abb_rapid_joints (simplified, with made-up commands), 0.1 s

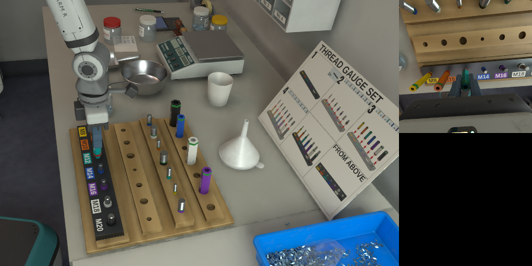R joints -3 34 128 1 19 -20, 464 19 90, 0 0 -100, 37 -93 0, 17. Torso joints 518. Base. Camera 694 -756 782, 2 77 -63, 99 6 10
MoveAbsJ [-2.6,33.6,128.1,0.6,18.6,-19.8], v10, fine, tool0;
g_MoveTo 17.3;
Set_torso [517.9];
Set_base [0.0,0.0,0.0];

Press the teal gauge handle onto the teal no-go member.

MoveAbsJ [-2.6,34.8,127.9,0.7,17.6,-19.9], v50, fine, tool0;
g_MoveTo 0.3;
Set_base [0.1,0.0,0.0];
